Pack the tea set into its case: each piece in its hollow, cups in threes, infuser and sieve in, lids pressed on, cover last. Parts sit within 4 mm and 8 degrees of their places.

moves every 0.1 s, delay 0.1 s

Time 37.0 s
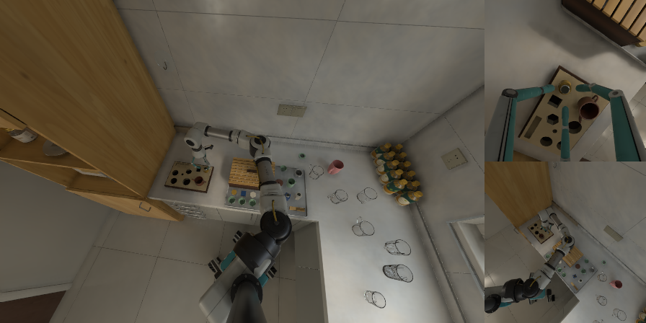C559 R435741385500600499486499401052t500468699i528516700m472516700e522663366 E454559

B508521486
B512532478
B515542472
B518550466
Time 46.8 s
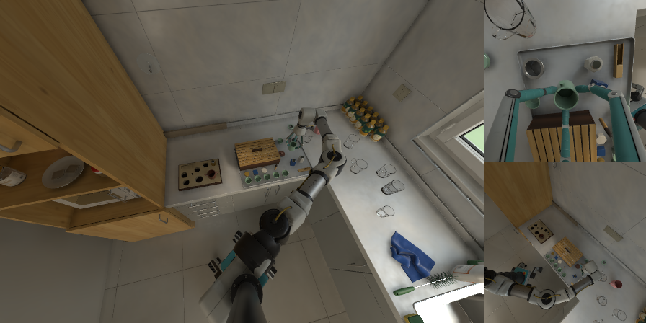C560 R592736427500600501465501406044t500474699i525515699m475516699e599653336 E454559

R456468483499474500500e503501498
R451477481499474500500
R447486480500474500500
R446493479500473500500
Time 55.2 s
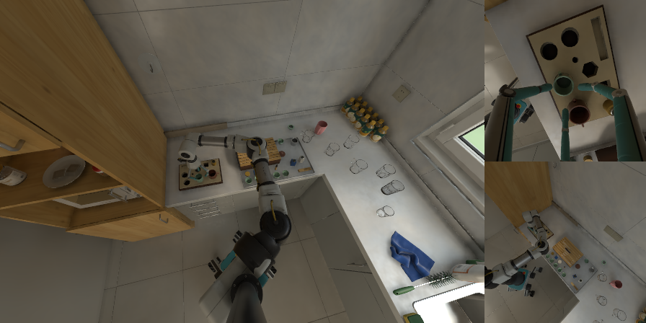C559 R433742371499600500564500577062t500462700i532519699m467519699e523665367 E454559

R568487512499512500500
R571493512499513499500
R571498512499513499500
R571499512500513499500
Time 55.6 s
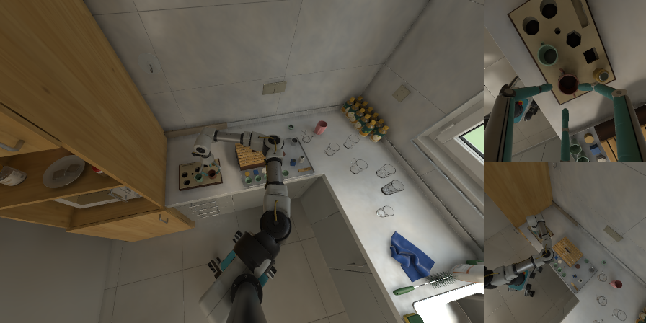C559 R454739375499600500574501567062t500462700i532519699m467519699e544663366 E454559

R571500513500513499500
R572499513500512499500
R572499513500512499500
R571500512500512500500
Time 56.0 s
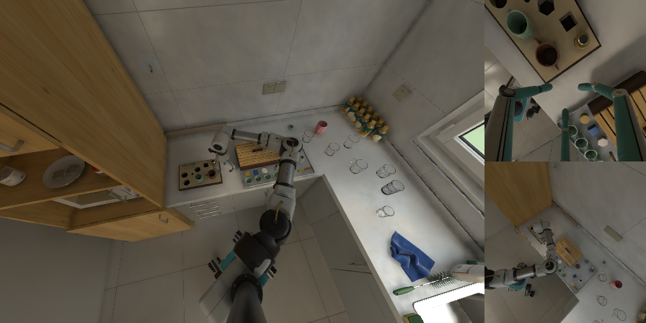C559 R477739379499600500583501556062t500462700i532519699m467519699e564661361 E454559

R571500512500513500500
R571500512500513499500
R571499513500513499500
R572500513500513499500
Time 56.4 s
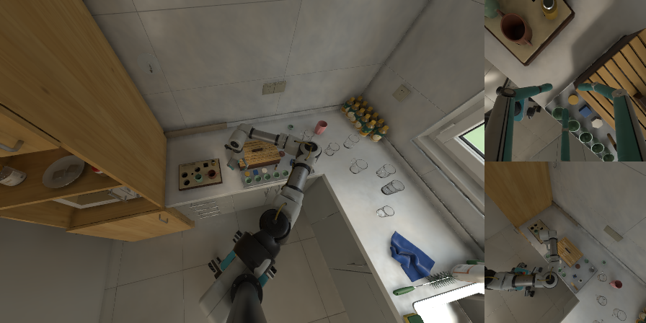C559 R499740384499600500590500544062t500462700i532519699m467519699e582658351 E454559

R572499513500513500500
R572499513500513500500
R571499513500513500500e539490465
R571499513500513499500e536494465
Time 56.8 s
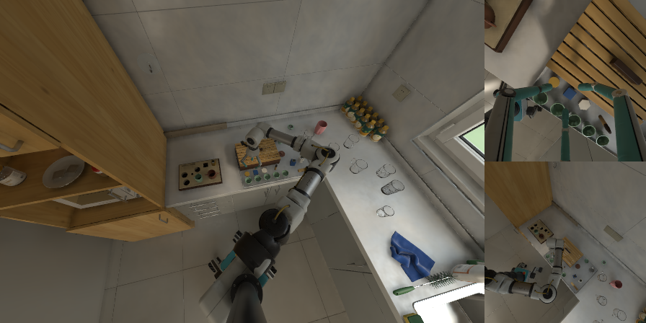C559 R521740388499600500595501531062t500462700i532519699m467519699e596654340 E454559

R571500513500512499500e531494466
R572500512500512500500
R572500512500513500500
R572500512500513499500
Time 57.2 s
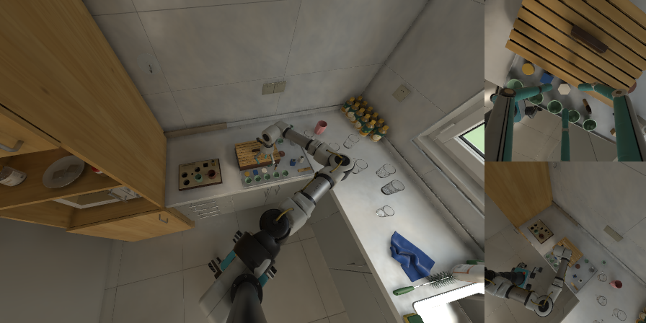C559 R544741393499600500598501518062t500462700i532519699m467519699e605652329 E454559

R571499513500513499500
R571499513500513499500e515497477
R572499513500513500500
R572500512501512500500
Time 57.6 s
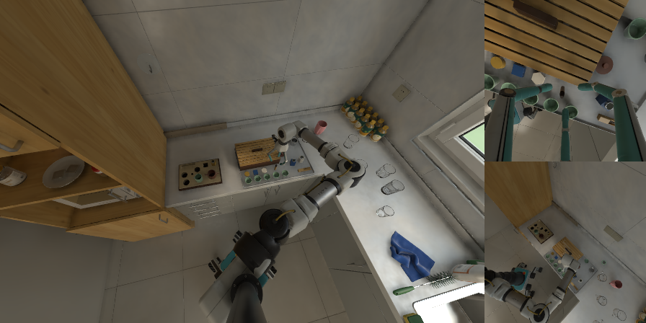C559 R566741398500600499600500503062t500462700i532519699m467519699e610650322 E454559

R571500512501512500500
R567501512501512499500
R555505510500509499500e502503496
R541509507500506499500
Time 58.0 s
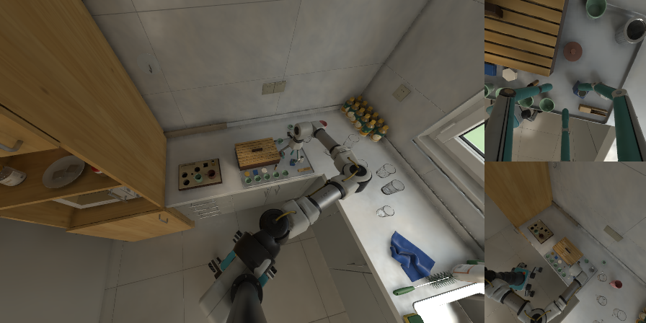C559 R587742402500600500600500491062t500462700i532519699m467519699e613649317 E454559

R524509503
hold
hold
hold
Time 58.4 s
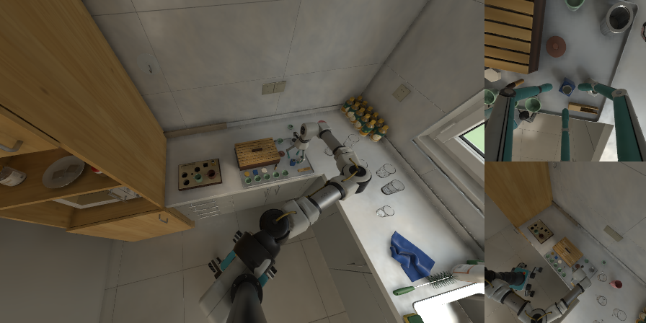C559 R593744403500600500599500488062t500462700i532519699m467519699e613650317 E454559

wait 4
R498498499
hold
hold
R498509500t500505500i496498500m504497500
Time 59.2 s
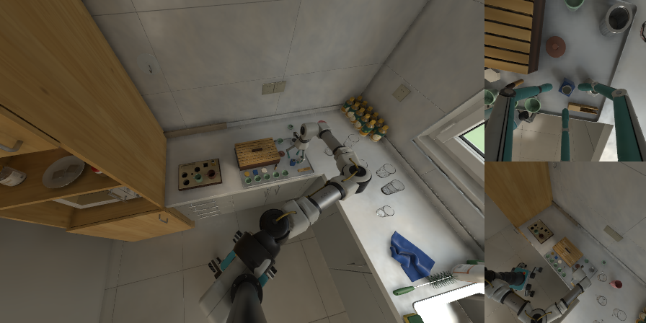C559 R593744403500600500599500488062t500462700i532519699m467519699e613650317 E454559

R498519501500499500500
R498526500t500501500i500499500m501500500
R499527500t500505499i494496499m506497499
R500524499500499500500t500501500i499499500m502499500
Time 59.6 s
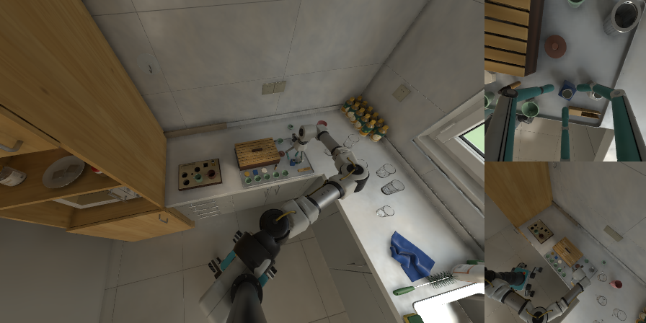C559 R593751403500600499599500489054t500467699i529516699m471517699e611651319 E454559

R500519499t500505499i494497499m506496499
R500512498t500498501i502501501m498501501
R499506498t500498500
hold
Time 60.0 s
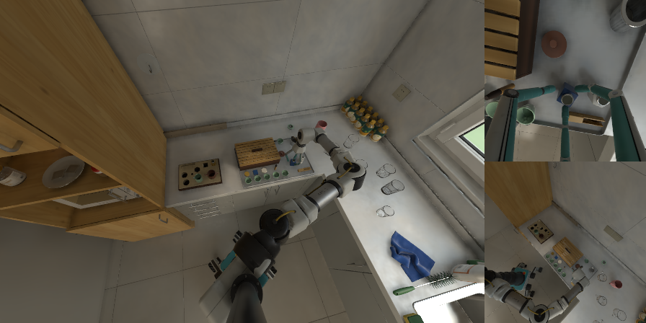C559 R593756403500600499599500490051t500468700i527516699m473516700e611652321 E454559

Rm499500500
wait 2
Rt500505500i495497500m506497500
Rt500511500i490494500m511494500
Rt500512500i489494500m511494500
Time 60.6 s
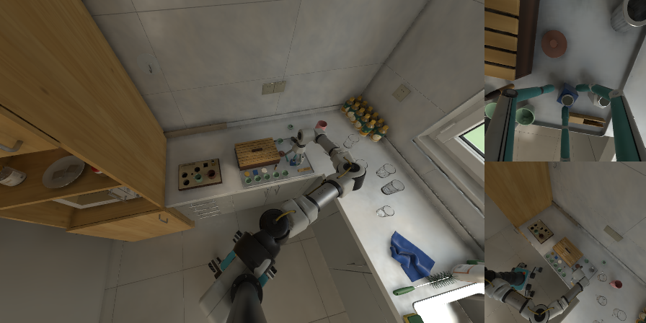C559 R593757403500600500599500490046t500470699i525514700m475514700e611652321 E454559

Rt500510500i495497500m505497500
Rt500500499i495498498m505498498
Rt500502498i489495496m512495496
Rt500507496i482492493m518491493
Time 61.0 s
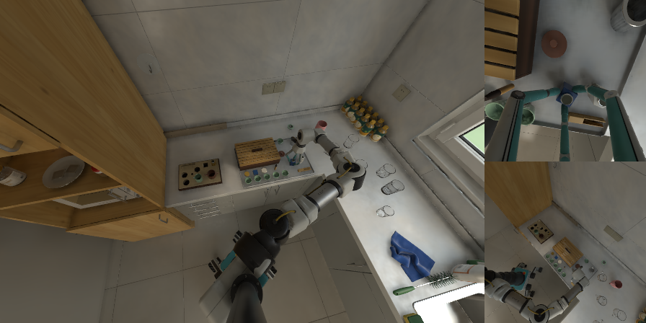C559 R593757403500600500599500490033t500480699i522510700m479510700e611652321 E454559

Rt500509497i482492494m519492493
R499493499t500507498i482493494
R499484499
R497469499m518493494e503501494
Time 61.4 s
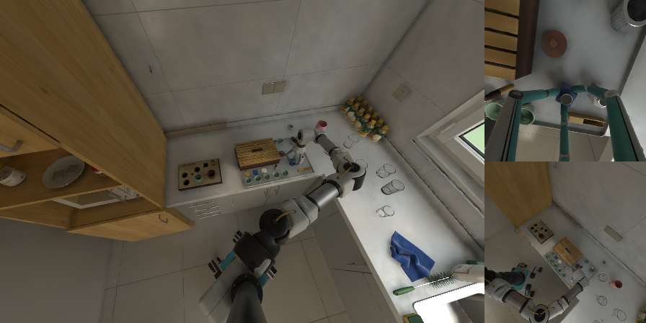C559 R593756403500600500599500490030t500481697i521509699m480509699e611651320 E454559

R493453498500499500500
R483443498500498500500
R469441497500497500500
R453449497500496500500
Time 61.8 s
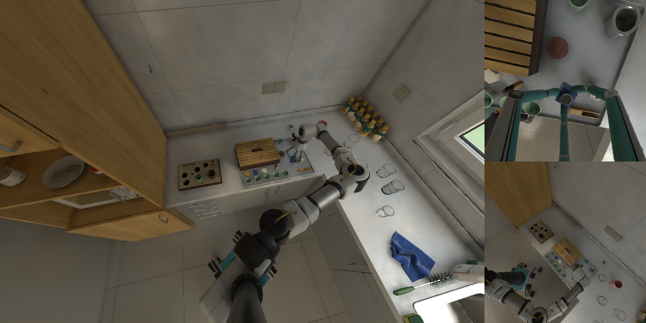C559 R590742403500600500600500491030t500481697i521509699m480509699e612650318 E454559

R439462497500496500500
R430476496500496500500
R425488496499497500500
R423495496499497500500e479508532
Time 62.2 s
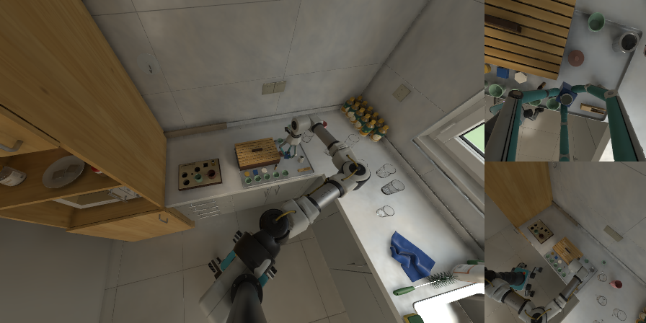C559 R572731403500600500600500495030t500481697i521509699m480509699e609649323 E454559

R422499496499497500500e476512535
R422500496500496500500i481494494m519494494
R422500495500496500500
R423500495500496500500
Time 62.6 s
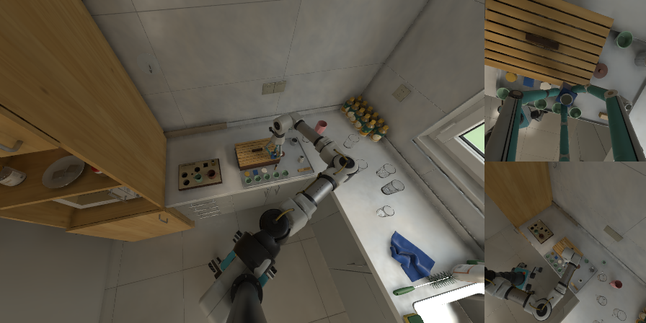C559 R547731402500600500600500499030t500481697i521509699m480509699e601652334 E454559

R422500495500496501500
R423500495500496501500
R423500495
R423500495500497500500
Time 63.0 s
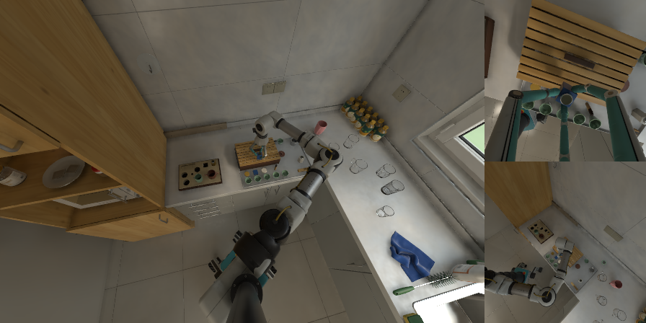C559 R523732401500600499600500503030t500481697i521509699m480509699e590655345 E454559

R422500495500497500500
R422500495501496500500
R423500495501496500500
R423500495501496501500
